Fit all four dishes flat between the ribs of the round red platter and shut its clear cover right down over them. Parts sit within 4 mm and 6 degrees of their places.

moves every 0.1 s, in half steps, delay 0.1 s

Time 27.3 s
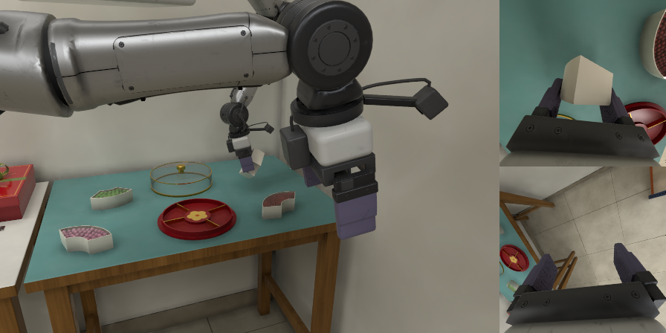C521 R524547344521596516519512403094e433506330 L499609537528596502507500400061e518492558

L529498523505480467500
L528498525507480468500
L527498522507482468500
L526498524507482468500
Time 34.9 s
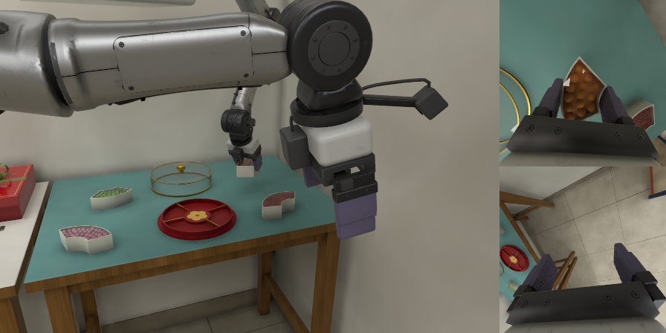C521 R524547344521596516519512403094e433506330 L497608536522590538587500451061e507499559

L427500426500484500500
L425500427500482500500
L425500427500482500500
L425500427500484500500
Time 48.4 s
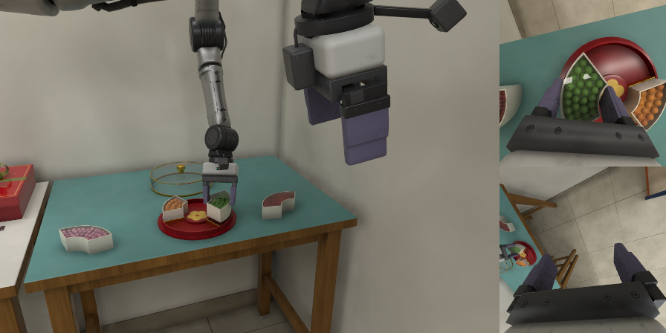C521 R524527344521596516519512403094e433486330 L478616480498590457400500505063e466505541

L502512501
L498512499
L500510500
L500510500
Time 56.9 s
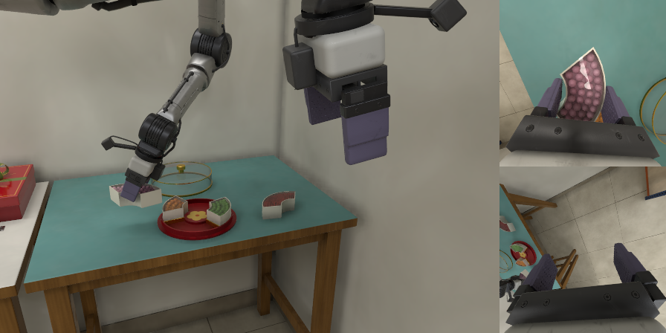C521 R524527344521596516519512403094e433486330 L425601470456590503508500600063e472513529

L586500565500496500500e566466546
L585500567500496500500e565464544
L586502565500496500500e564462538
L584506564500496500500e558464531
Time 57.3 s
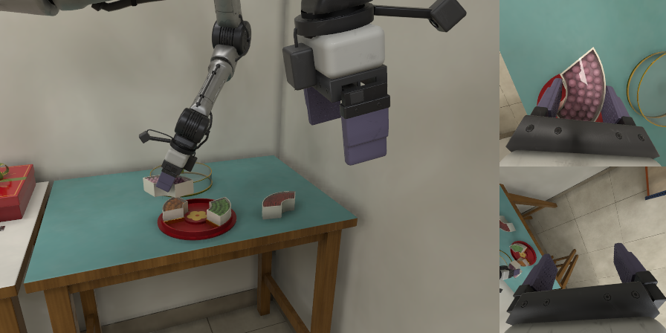C521 R524527344521596516519512403094e433486330 L441601482456590502505500600063e487506540

L574514554e548472519
L557520544501498498500e536484509
L534524526
L514526512
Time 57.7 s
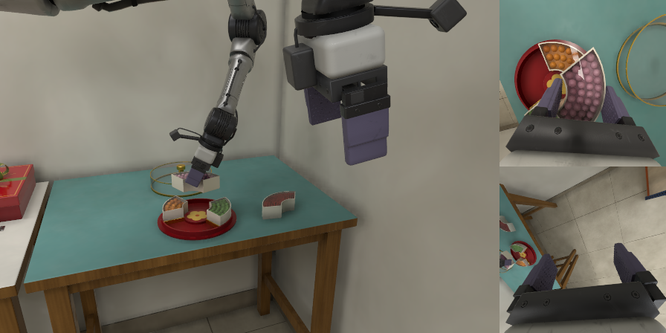C521 R525527344521596516519512403094e433486330 L459604496456590501503500600063e497500545

L504520502
L500514500
L499508502
L499506502
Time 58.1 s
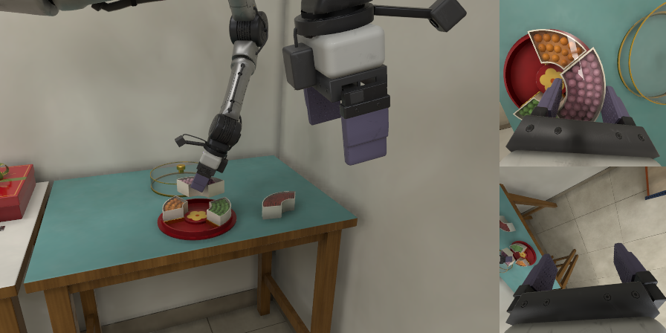C521 R524527344521596516519512403094e433486330 L461609498457590501502500600063e498501543

L500502500
hold
hold
L499506497
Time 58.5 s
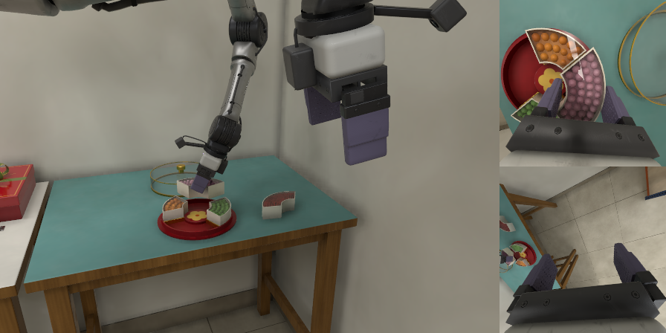C521 R524527344521596516519512403094e433486330 L461609498456590501503500600063e497502543

L499514497497498501500
L498522499
L502524501500500500500
L500524500
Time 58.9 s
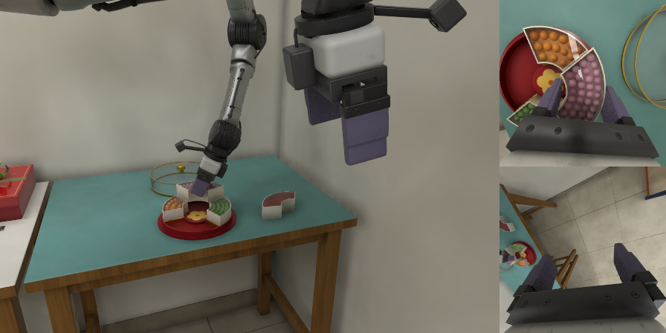C521 R524527344521596516519512403094e433486330 L461613498456590500502501600063e496503541

L500522500
L499518502
L500514500
L501512498
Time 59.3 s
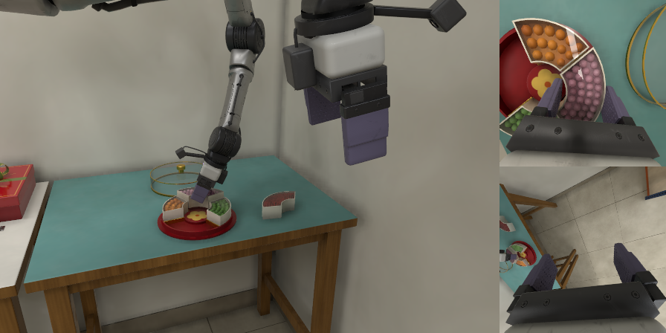C521 R524527344521596516519512403094e433486330 L461618498456590500502501600063e495506538

L500510500
L500510500
L500510500
L500508500
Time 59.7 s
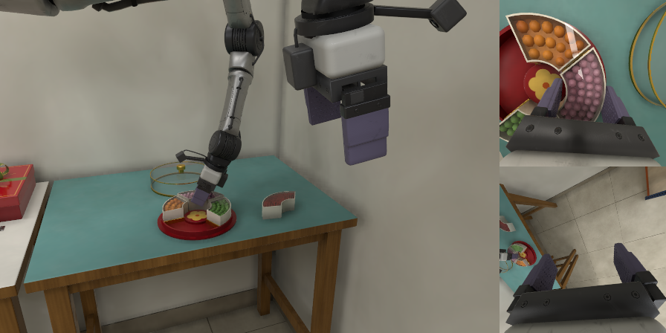C521 R524527344521596516519512403094e433486330 L461620498456590500502501600063e494507536

L500506500
hold
hold
L500500500500500500500
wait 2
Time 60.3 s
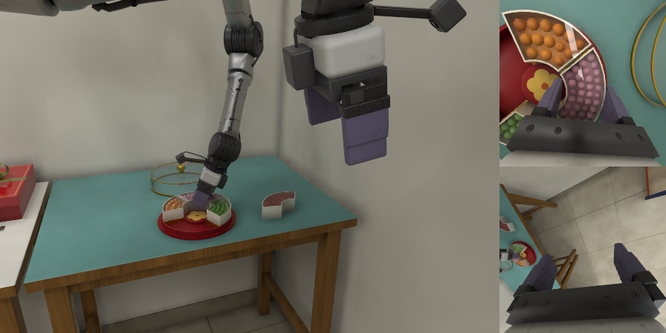C521 R524527344521596516519512403094e433486330 L461621498457590501502500600063e494508535

hold
L500500500500500500517
hold
hold
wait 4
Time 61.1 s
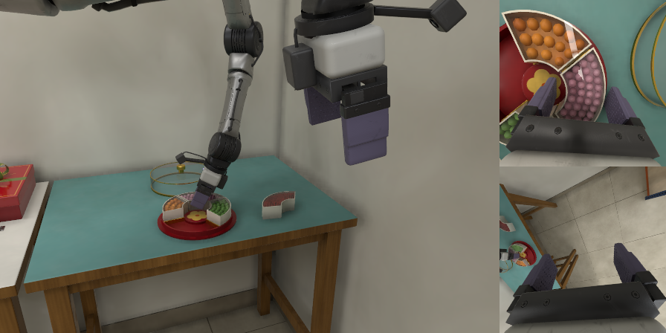C521 R524527344521596516519512403094e433486330 L461621498456590501502500600080e494508535

hold
L500494500500506500500
L502486501500514500500
L504476502500522500500
L504468502499528502500
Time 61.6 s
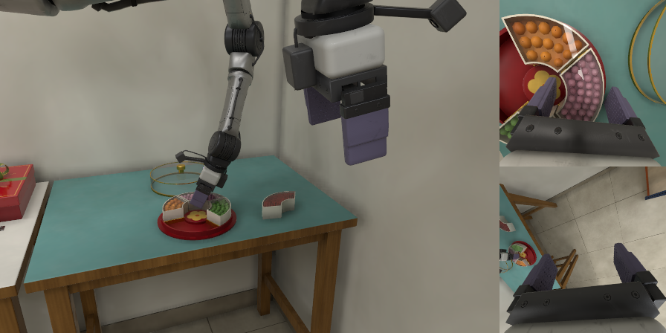C521 R524527344521596516519512403094e433486330 L461620498457590502505500600080e495507536

L505462503499532502500
L510458503500536500500
L514458503500538500500
L516460504500538500500
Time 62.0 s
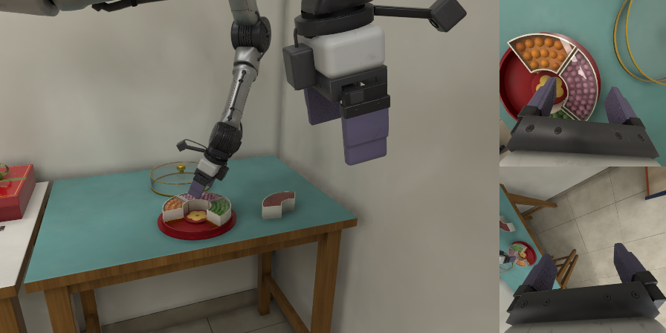C521 R524527344521596516519512403094e433486330 L462613498458590511527501596080e500504538

L523462503500538500500
L528464503500538500500
L532468503500538500500
L534472503502538501500
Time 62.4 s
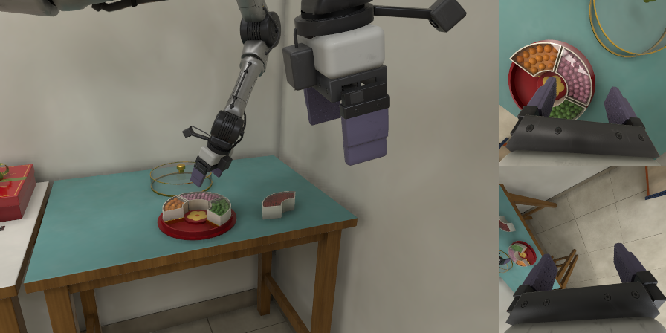C521 R524527344521596516519512403094e433486330 L467603499464590524557501582080e507501538

L538476501502538501500
L542480501500538500500
L544486502500538500500
L546488503500538500500
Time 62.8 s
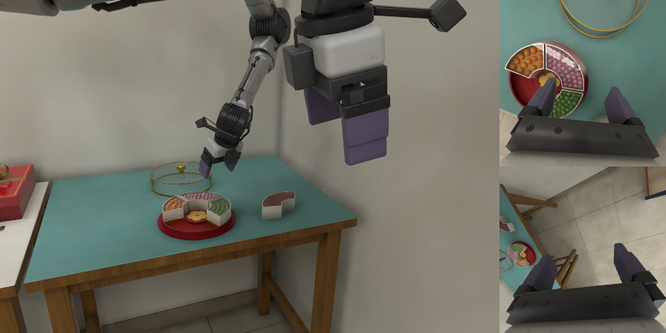C521 R524527344521596516519512403094e433486330 L476597500472590534578501563080e514499537

L547490501500538500500
L548494502500538500500
L547498501500538500500e529494483
L547498501500538500500
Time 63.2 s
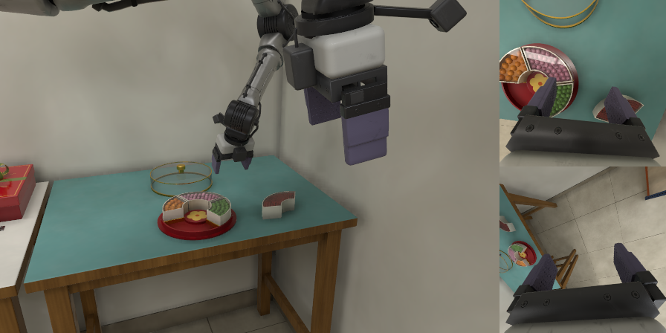C521 R524527344521596516519512403094e433486330 L486595500483590540593501538080e520497535

L549500500500538500500
L548502502501538498500
L547504501501538498500
L547504499500538500500
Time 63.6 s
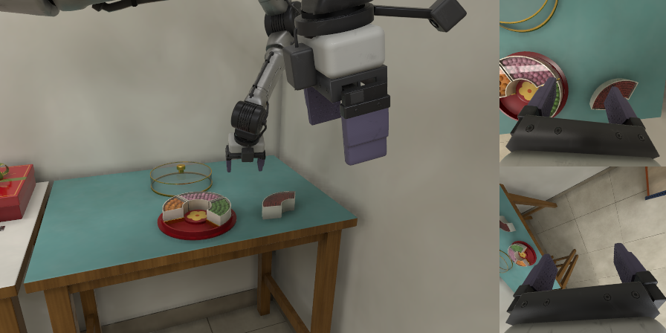C521 R524527344521596516519512403094e433486330 L495595500494590543599501513080e525496532

L547506499500538500500
L547508499500536500500
L546512498500538500500
L546514498500538500500
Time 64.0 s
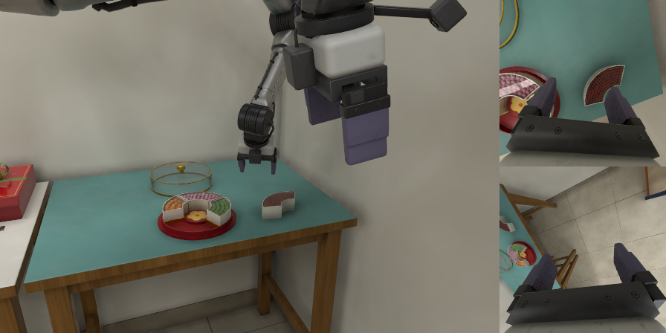C521 R524527344521596516519512403094e433486330 L507597500508590543598501481080e528495529

L541520498500538500500
L538524499500538500500
L535528497500538500500
L530534497500536500500
